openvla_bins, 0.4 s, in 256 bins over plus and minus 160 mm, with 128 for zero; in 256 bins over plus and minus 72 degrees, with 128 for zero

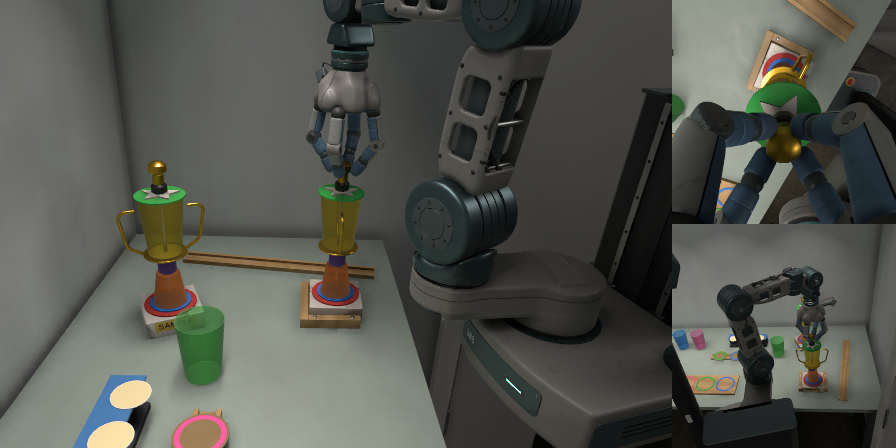R 13 -103 845, -5 91 41, 95 17 -26, 24, tips 0 -21 157, 20 0 157, 0 22 157, -22 0 157. Base. Camera 553, 5 -91 -41

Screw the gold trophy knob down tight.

128 128 128 128 128 128 45 128 117 132 146 128 136 128 146 136 112 128 135 128 128 128
